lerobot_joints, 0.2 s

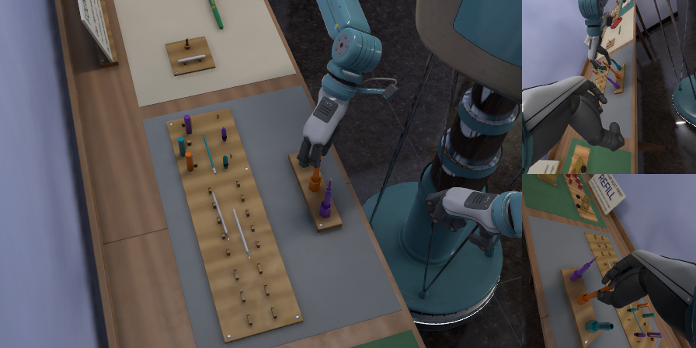R joints 8 37 -43 114 0 -68 54, 378 -197 125, 0 -2 -100, 100 -1 0, 15, tips 15 31 124, 22 62 126, 4 61 125. L joints 79 37 -108 91 -69 37 126, 421 99 206, 0 0 -100, 0 100 0, 29, tips 16 -17 107, 16 -77 108, 6 -44 75. Torso joints 496. Base. Camera 1018 160 1097, -45 -35 -82, -62 79 0
{"right_j1.pos": 7.6, "right_j2.pos": 36.9, "right_j3.pos": -43.4, "right_j4.pos": 114.1, "right_j5.pos": 0.4, "right_j6.pos": -68.4, "right_j7.pos": 54.3, "right_grip.pos": 16, "right_thumb_x.pos": 14.9, "right_thumb_y.pos": 31.4, "right_thumb_z.pos": 124.3, "right_index_x.pos": 21.6, "right_index_y.pos": 62.4, "right_index_z.pos": 125.6, "right_middle_x.pos": 4.0, "right_middle_y.pos": 61.1, "right_middle_z.pos": 124.9, "left_j1.pos": 78.8, "left_j2.pos": 37.0, "left_j3.pos": -107.8, "left_j4.pos": 90.6, "left_j5.pos": -69.2, "left_j6.pos": 36.9, "left_j7.pos": 126.3, "left_grip.pos": 30, "left_thumb_x.pos": 15.7, "left_thumb_y.pos": -16.6, "left_thumb_z.pos": 107.0, "left_index_x.pos": 16.2, "left_index_y.pos": -76.8, "left_index_z.pos": 107.7, "left_middle_x.pos": 6.2, "left_middle_y.pos": -43.8, "left_middle_z.pos": 74.5, "t1.pos": 495.6, "forward.pos": 0.0, "left.pos": 0.0, "turn_left.pos": 0.0}

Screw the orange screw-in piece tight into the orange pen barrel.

{"right_j1.pos": 15.9, "right_j2.pos": 48.4, "right_j3.pos": -50.9, "right_j4.pos": 111.2, "right_j5.pos": 23.9, "right_j6.pos": -48.4, "right_j7.pos": 29.1, "right_grip.pos": 17, "right_thumb_x.pos": 15.0, "right_thumb_y.pos": 30.8, "right_thumb_z.pos": 124.3, "right_index_x.pos": 21.5, "right_index_y.pos": 62.9, "right_index_z.pos": 125.6, "right_middle_x.pos": 4.0, "right_middle_y.pos": 62.0, "right_middle_z.pos": 125.4, "left_j1.pos": 78.8, "left_j2.pos": 37.0, "left_j3.pos": -107.7, "left_j4.pos": 90.5, "left_j5.pos": -69.2, "left_j6.pos": 37.0, "left_j7.pos": 126.2, "left_grip.pos": 30, "left_thumb_x.pos": 15.4, "left_thumb_y.pos": -15.9, "left_thumb_z.pos": 106.5, "left_index_x.pos": 16.4, "left_index_y.pos": -76.5, "left_index_z.pos": 107.7, "left_middle_x.pos": 6.3, "left_middle_y.pos": -44.1, "left_middle_z.pos": 74.0, "t1.pos": 495.6, "forward.pos": 0.0, "left.pos": 0.1, "turn_left.pos": 0.0}
